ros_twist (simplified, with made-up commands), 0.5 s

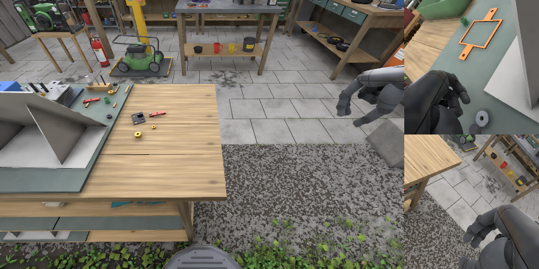R 375 -332 244, 0 0 -100, 97 26 0, 20, tips 15 30 124, 24 64 125, 7 64 125, -10 40 66, -21 39 59. L 339 776 38, 0 0 -100, -50 -87 0, 19, tips 17 -23 106, 17 -70 107, 6 -44 74, -10 -40 66, -22 -39 60. Base. Head 0 45. Camera 99 1 490, 67 0 -75, 0 -100 0

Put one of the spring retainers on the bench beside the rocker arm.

right_twist: {linear: {x: 0.000, y: 0.000, z: 0.000}, angular: {x: 0.00, y: 0.00, z: 0.00}}
right_gripper: {position: 0.020}
right_thumb: {thumb_x: 0.000, thumb_y: 0.000, thumb_z: 0.000}
right_index: {index_x: 0.000, index_y: 0.000, index_z: 0.000}
right_middle: {middle_x: 0.000, middle_y: 0.000, middle_z: 0.000}
right_ring: {ring_x: 0.000, ring_y: 0.000, ring_z: 0.000}
right_little: {little_x: 0.000, little_y: 0.000, little_z: 0.000}
left_twist: {linear: {x: 0.000, y: -0.003, z: -0.054}, angular: {x: 0.00, y: 0.00, z: 0.00}}
left_gripper: {position: 0.019}
left_thumb: {thumb_x: 0.000, thumb_y: 0.000, thumb_z: 0.000}
left_index: {index_x: 0.000, index_y: 0.000, index_z: 0.000}
left_middle: {middle_x: 0.000, middle_y: 0.000, middle_z: 0.000}
left_ring: {ring_x: 0.000, ring_y: 0.000, ring_z: 0.000}
left_little: {little_x: 0.000, little_y: 0.000, little_z: 0.000}
cmd_vel: {linear: {x: 0.000, y: 0.000}, angular: {z: 0.000}}
head: {pan: 0.00, tilt: 0.00}
